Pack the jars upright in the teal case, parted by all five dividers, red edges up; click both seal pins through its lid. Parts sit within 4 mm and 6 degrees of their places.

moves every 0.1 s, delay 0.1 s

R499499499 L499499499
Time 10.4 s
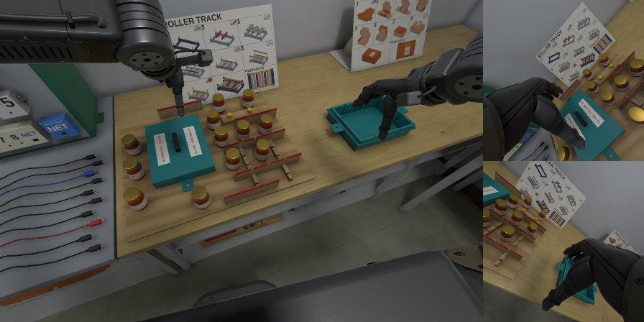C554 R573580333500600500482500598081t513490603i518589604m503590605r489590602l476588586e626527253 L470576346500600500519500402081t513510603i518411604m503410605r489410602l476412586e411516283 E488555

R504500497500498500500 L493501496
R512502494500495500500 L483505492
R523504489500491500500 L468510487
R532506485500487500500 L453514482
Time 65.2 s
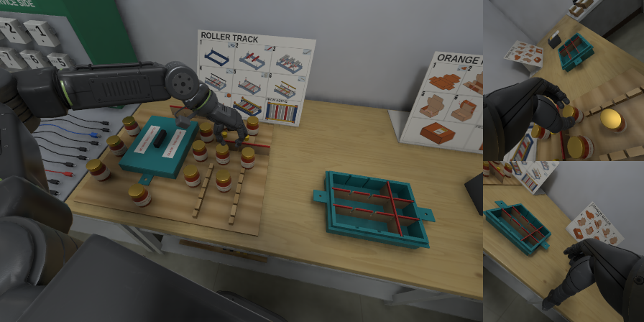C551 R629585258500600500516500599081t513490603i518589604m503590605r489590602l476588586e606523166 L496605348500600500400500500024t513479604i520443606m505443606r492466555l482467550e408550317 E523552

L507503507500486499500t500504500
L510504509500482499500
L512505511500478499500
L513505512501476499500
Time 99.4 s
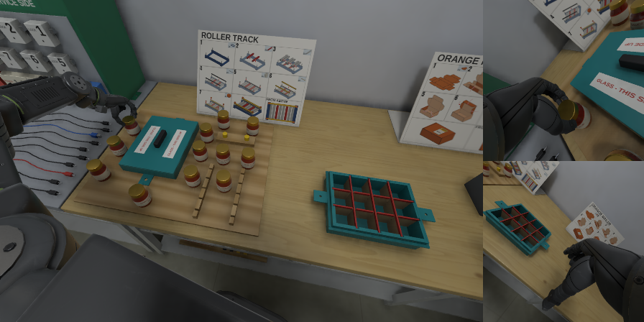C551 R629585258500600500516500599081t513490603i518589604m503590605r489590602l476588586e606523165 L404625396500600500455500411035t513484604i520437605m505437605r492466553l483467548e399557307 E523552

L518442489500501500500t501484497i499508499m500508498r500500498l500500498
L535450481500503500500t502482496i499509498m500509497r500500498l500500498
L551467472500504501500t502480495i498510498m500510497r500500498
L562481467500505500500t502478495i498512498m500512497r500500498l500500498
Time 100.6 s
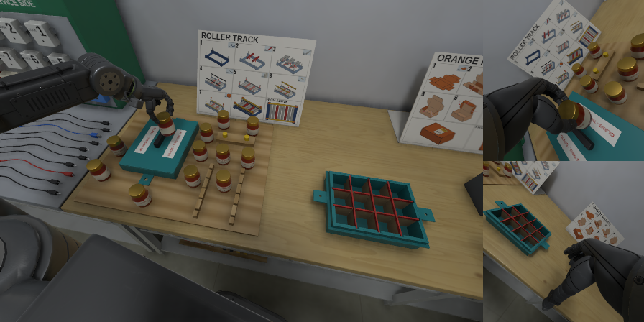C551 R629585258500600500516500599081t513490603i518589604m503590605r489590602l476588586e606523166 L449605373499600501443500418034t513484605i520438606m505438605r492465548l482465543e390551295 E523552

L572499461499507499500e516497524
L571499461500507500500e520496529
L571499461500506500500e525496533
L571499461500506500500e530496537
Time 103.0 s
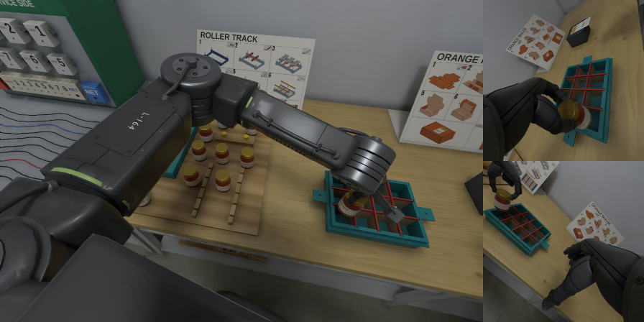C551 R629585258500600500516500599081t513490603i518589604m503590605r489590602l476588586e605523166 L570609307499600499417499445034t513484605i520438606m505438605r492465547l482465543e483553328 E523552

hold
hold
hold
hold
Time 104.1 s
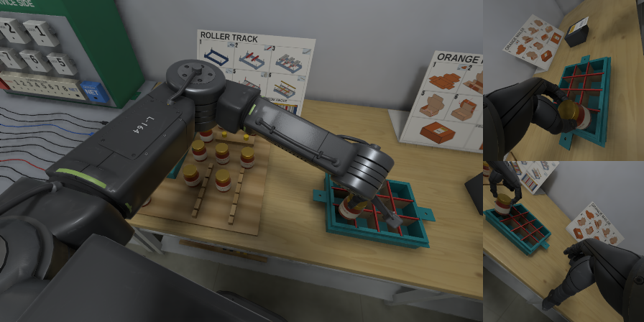C551 R629585258500600500516500599081t513490603i518589604m503590605r489590602l476588586e605523166 L571612307500600499416499445034t513484605i520438606m505438605r492465547l482465543e483555328 E523552

hold
hold
L499504499
L499509499
L499513499
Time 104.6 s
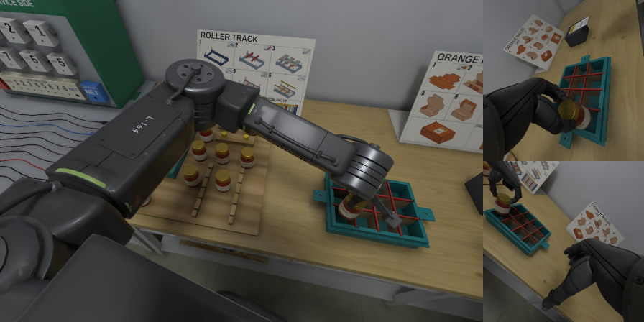C551 R629585258500600500516500599081t513490603i518589604m503590605r489590602l476588586e605523166 L571611307500600499416499445034t513484605i520438606m505438605r492465547l482465543e483555328 E523552

L499515499
L499517499
L499520499
L499522499
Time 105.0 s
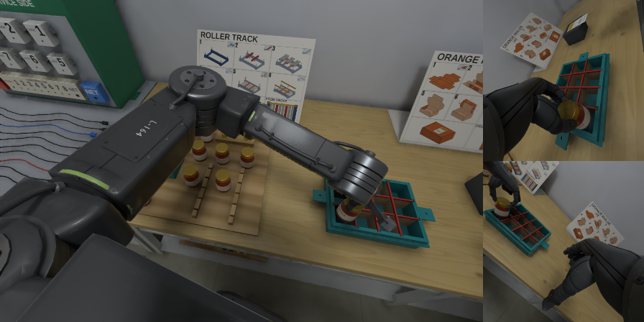C551 R629585258500600500516500599081t513490603i518589604m503590605r489590602l476588586e605523165 L571616307500600499416499445034t513484605i520438606m505438605r492465547l482465543e484558327 E523552

L499524499e503512497
L499523499
L499521499
L499516500
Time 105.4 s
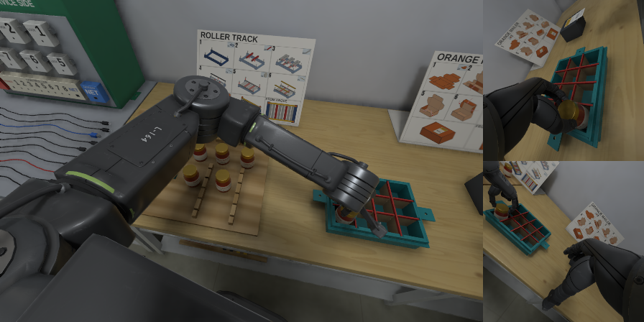C551 R629585258500600500516500599081t513490603i518589604m503590605r489590602l476588586e605523166 L571623307499600499416499445034t513484605i520438606m505438605r492465547l482465543e484562327 E523552

L498511500
L498507500
hold
Lt500478494i500511497m499511496r499499499
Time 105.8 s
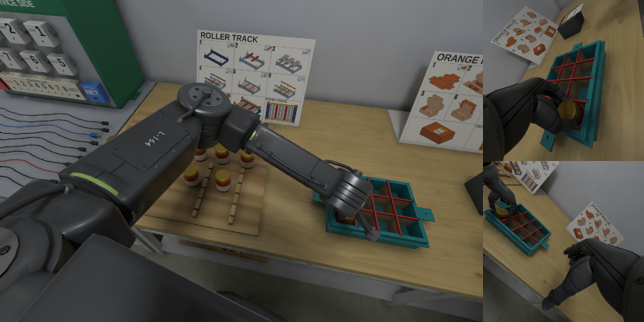C551 R629585258500600500516500599081t513490603i518589604m503590605r489590602l476588586e605523166 L571628307499600499416499445034t513484605i520438606m505438605r492465547l482465543e484565326 E523552

hold
hold
hold
L499499499500499500500t501483497i499507499m500509498
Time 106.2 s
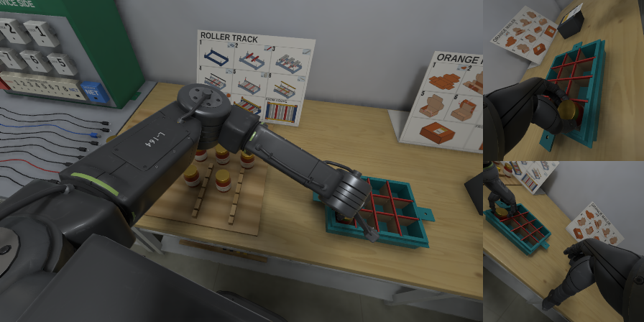C551 R629585258500600500516500599081t513490603i518589604m503590605r489590602l476588586e605523166 L571628307500600499416499445033t512484605i521439605m504438605r491464547l482465543e484565326 E523552

Lt500494499i499502499m500503499
Lt500501500i500499500m500499500
L499498499t500501500i500499500m500499500
L499487500t500502500i500498500m500498500
L496475501t500502500i500498500m500498500
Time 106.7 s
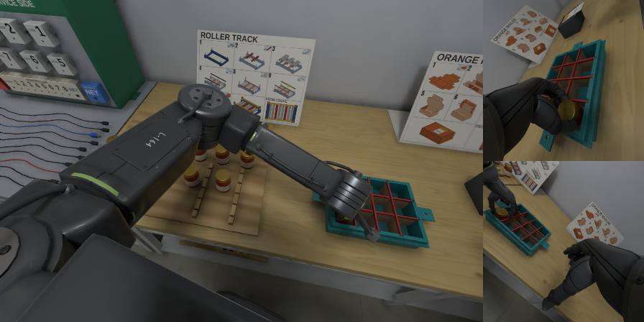C551 R629585258500600500516500599081t513490603i518589604m503590605r489590602l476588586e605523166 L571628307499600499417499444037t512486605i521437605m504436605r491464547l482465542e485565326 E523552

L487463506500499500500t500506500i500495500m500495500r500501501l500500501
L474459512t500510500i500490500m500490500e473472513
L458466522500498500500i499490500m501491500r500502505l500501503e456475516
L443479530500497500500r500501503l501503504e441480516
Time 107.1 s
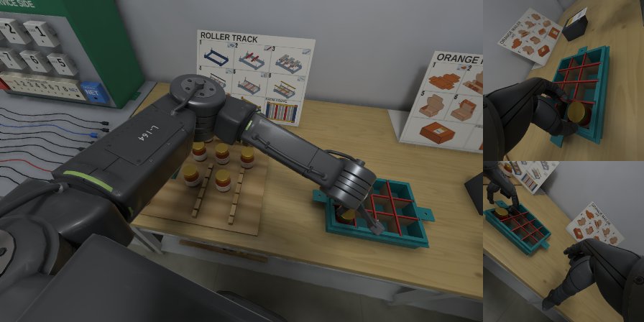C551 R629585258500600500516500599081t513490603i518589604m503590605r489590602l476588586e605523166 L568620308500600499417499444047t512491605i521432605m504431605r491465548l481465543e481560328 E523552

L434490535r500501503l501502505e431486513
L430496537500497500500r500500505l500500503
L428499537500497501500l500499502
L428499537500497501500l500500502
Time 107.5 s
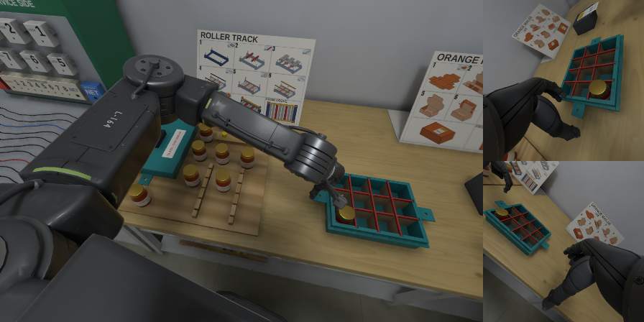C551 R629585258500600500516500599081t513490603i518589604m503590605r489590602l476588586e605523165 L551614318500600500419500442059t512497605i520425605m505425605r491466552l482467548e462555333 E523552

L427500536500497501500e423494490
L426500536500497500500e422491484
L426500535500497500500
L426500534500497500500
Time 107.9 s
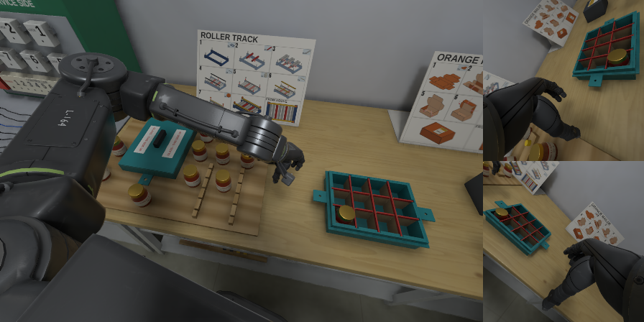C551 R629585258500600500516500599081t513490603i518589604m503590605r489590602l476588586e605523165 L530614330500600500421499439059t512497605i520425605m505425605r491466555l482467550e439553331 E523552

L426499532500496501500
L426499532
L425500531500497500500e440496460
L425500530500497500500
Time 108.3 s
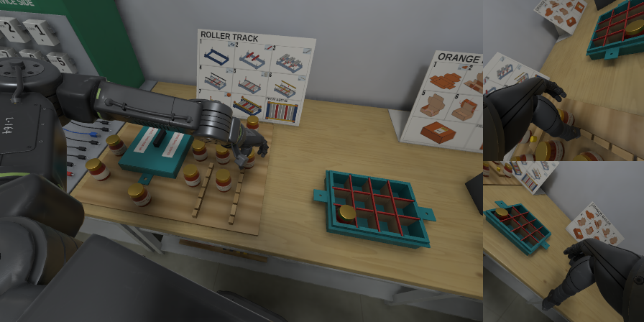C551 R629584258500600500516500599081t513490603i518589604m503590605r489590602l476588586e605523165 L508614341500600500423499437059t512497605i520425605m505425605r491466555l482467550e416551322 E523552

L425499529500496500500
L424500527
L424499526501496500500
L423499525
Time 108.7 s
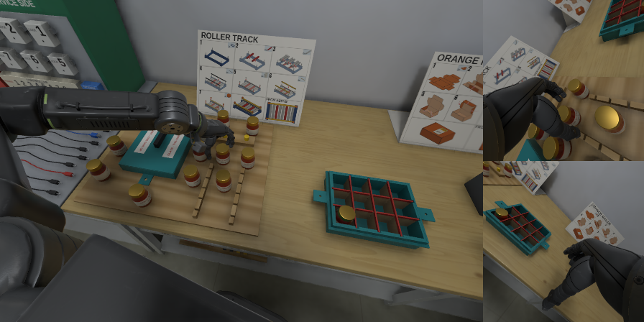C551 R629585258500600500516500599081t513490603i518589604m503590605r489590602l476588586e606523166 L486615350500600499425499434059t512497605i520425605m505425605r491466555l482467550e400551309 E523552

L423499523501497500500
L422500522500497501500
L422500519500497501500
L422500518500497501500
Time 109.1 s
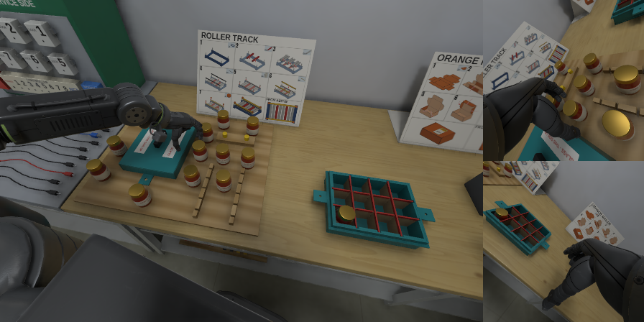C551 R629585258500600500516500599081t513490603i518589604m503590605r489590602l476588586e606523166 L463615358500600500427500432059t512497605i520425605m505425605r491466555l482467550e390552296 E523552

L421499516501497500500
L421499515501497500500e490504474
L421499514501497500500e492505478
L421499514501497501500e494505483
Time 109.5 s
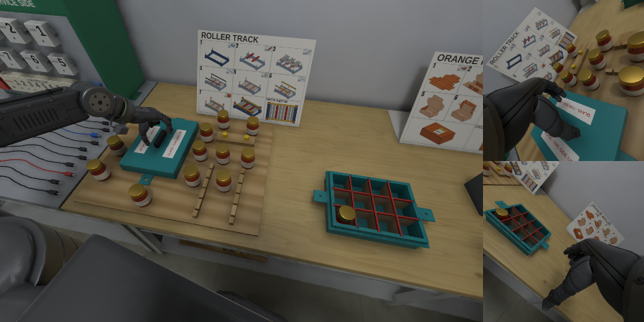C551 R629585258500600500516500599081t513490603i518589604m503590605r489590602l476588586e606523166 L439615364500600500429500429059t512497605i520425605m505425605r491466555l482467550e385553287 E523552

L421499513500497501500e497504490
L422501513500497501500e499503497
L429506512500497500500
L440512510
